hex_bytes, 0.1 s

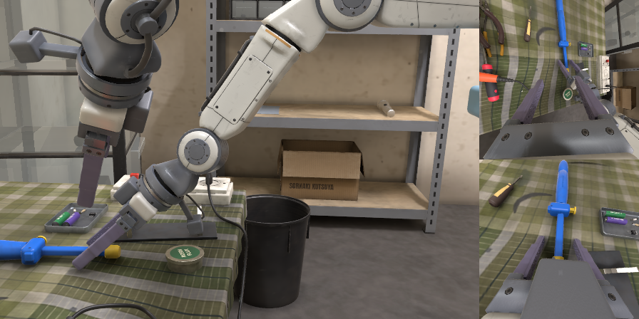R -231 343 713, -74 67 1, 1 0 100, 60. L -168 167 558, -32 79 53, 3 -54 84, 65. Camera 780, 0 26 97, 100 -1 0

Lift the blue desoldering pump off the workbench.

800800800800800800400800800800800800800300
